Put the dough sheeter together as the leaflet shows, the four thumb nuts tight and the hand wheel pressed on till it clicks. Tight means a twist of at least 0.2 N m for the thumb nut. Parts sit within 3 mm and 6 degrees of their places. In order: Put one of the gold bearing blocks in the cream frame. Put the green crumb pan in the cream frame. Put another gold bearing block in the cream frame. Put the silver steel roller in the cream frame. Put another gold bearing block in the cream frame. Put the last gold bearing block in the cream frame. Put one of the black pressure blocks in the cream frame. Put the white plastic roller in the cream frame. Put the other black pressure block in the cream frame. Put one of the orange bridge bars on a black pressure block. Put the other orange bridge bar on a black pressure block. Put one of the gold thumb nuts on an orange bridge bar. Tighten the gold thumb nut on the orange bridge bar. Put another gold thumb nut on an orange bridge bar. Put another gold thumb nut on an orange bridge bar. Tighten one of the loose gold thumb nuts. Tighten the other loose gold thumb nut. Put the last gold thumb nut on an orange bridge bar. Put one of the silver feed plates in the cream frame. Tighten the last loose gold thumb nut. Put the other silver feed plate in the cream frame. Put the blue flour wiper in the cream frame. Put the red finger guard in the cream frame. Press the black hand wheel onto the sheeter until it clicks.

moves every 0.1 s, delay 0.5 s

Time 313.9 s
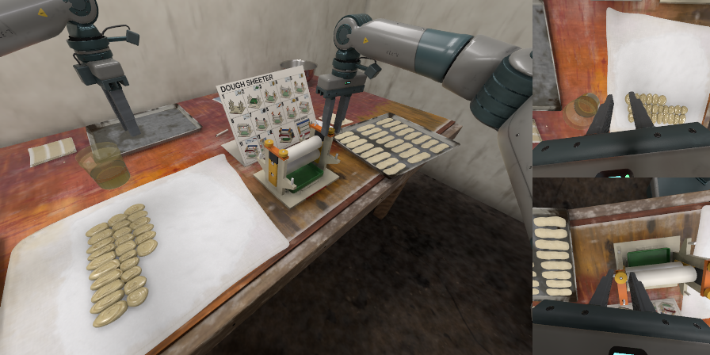C542 R552588403500600500412500453035e598529332 L410572379500600500573500431035e366524308 E500542

R500499498500426500500
R500499498500427500500
R500499498500427500500
R501499499500427500500
R501499499500426500500e496503502
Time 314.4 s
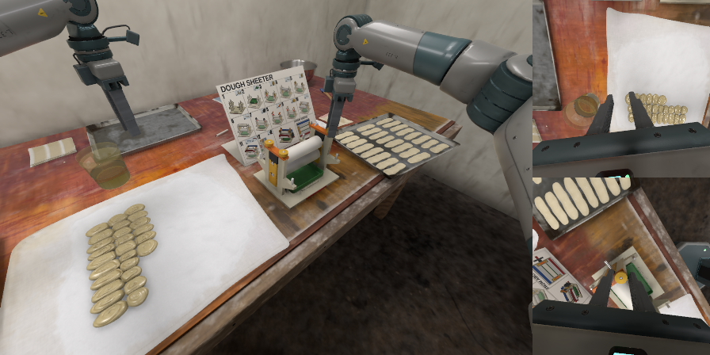C542 R552588403500600500497500400035e599531332 L410573379500600500573500431035e366524308 E500542

R501499499500430500465
R501499499500451500500
hold
hold
hold
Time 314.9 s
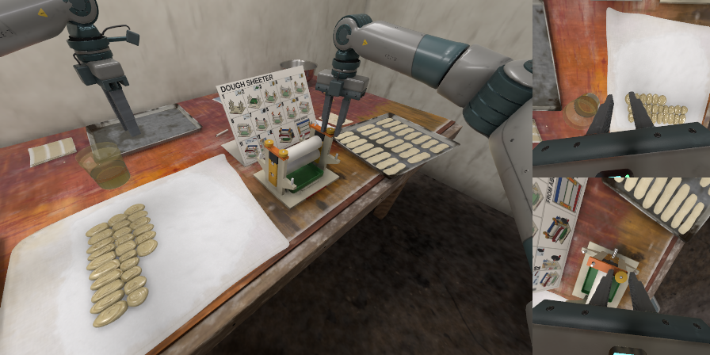C542 R552588403500600500585500447035e599533332 L410573379500600500573500431035e366524308 E500542

hold
hold
hold
hold
R501499498500524500500
